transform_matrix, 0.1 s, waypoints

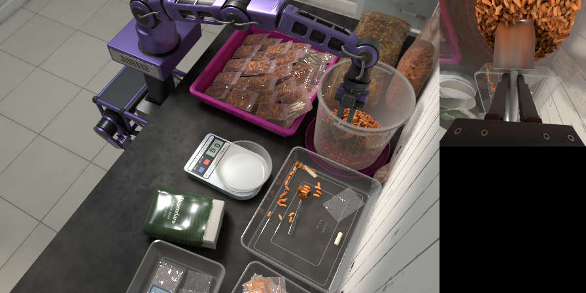R 727 -80 147, 5 -35 -93, 100 1 5, 16. Camera 801 -807 1114, -31 44 -84, 86 50 -6
matrix: 0.011 0.999 0.049 0.727 0.935 0.007 -0.354 -0.080 -0.353 0.050 -0.934 0.147; gripper: 0.016

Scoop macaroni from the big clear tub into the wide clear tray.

matrix: 0.094 0.995 0.032 0.725 0.977 -0.087 -0.193 -0.067 -0.190 0.049 -0.981 0.131; gripper: 0.000
